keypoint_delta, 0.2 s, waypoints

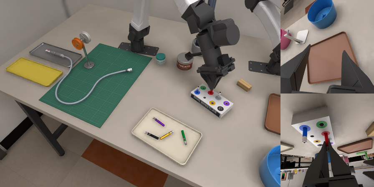R 222 546 512, 34 83 -44, 79 0 61, 7. L 455 483 432, -27 57 -78, -53 59 61, 75. Camera 602, -5 74 67, 100 6 0

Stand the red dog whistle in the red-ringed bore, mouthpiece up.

R500504500505498504494499496
